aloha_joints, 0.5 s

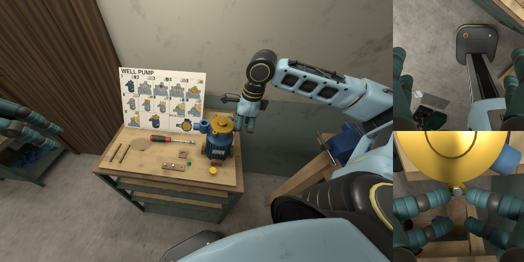R joints 96 82 -88 123 95 -97 76, 383 -329 1007, 0 0 -100, 81 -58 0, 12, tips 19 -14 109, 19 14 109, -19 14 109, -19 -14 109. L joints 152 49 -116 109 -46 100 -35, 362 196 1206, 0 0 -100, 0 -100 0, 112, tips 19 66 131, 19 -66 131, -19 -66 131, -19 66 131. Torso joints 694. Base. Head -24 49. Camera 124 -33 1391, 60 -27 -75, -41 -91 0
[2.661, 0.857, -2.030, 1.910, -0.808, 1.751, -0.610, 1.00, 0.019, 0.066, 0.131, 0.019, -0.066, 0.131, -0.019, -0.066, 0.131, -0.019, 0.066, 0.131, 1.680, 1.439, -1.530, 2.141, 1.665, -1.685, 1.330, 0.11, 0.019, -0.014, 0.109, 0.019, 0.014, 0.109, -0.019, 0.014, 0.109, -0.019, -0.014, 0.109, 0.694, 0.000, 0.000, 0.000, -0.421, 0.850]

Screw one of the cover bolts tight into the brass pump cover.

[2.660, 0.857, -2.029, 1.910, -0.809, 1.751, -0.609, 1.00, 0.019, 0.066, 0.131, 0.019, -0.066, 0.131, -0.019, -0.066, 0.131, -0.019, 0.066, 0.131, 1.724, 1.372, -1.587, 2.056, 1.659, -1.671, 0.092, 0.11, 0.019, -0.014, 0.109, 0.019, 0.014, 0.109, -0.019, 0.014, 0.109, -0.019, -0.013, 0.108, 0.694, 0.000, 0.000, 0.000, -0.421, 0.850]
